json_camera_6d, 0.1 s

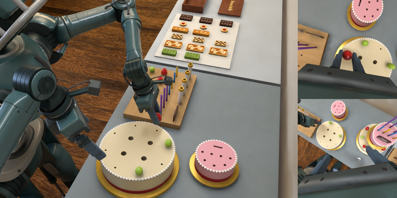R -134 88 770, 37 57 73, 43 59 -68, 110. L 29 64 1161, 34 76 56, -22 64 -73, 29. Base. Camera 1822, 0 -75 -66
{"right": {"position": [-0.134, 0.088, 0.770], "rotation": [0.821, -0.571, 0.025, 0.432, 0.591, -0.682], "gripper": 0.110}, "left": {"position": [0.029, 0.064, 1.161], "rotation": [0.916, -0.124, -0.382, -0.219, 0.642, -0.735], "gripper": 0.029}, "base": [0.000, 0.000, 0.000]}

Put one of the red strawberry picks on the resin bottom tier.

{"right": {"position": [-0.134, 0.088, 0.770], "rotation": [0.820, -0.571, 0.024, 0.432, 0.591, -0.681], "gripper": 0.110}, "left": {"position": [0.033, 0.098, 1.120], "rotation": [0.901, -0.088, -0.424, -0.279, 0.632, -0.723], "gripper": 0.024}, "base": [0.000, 0.000, 0.000]}
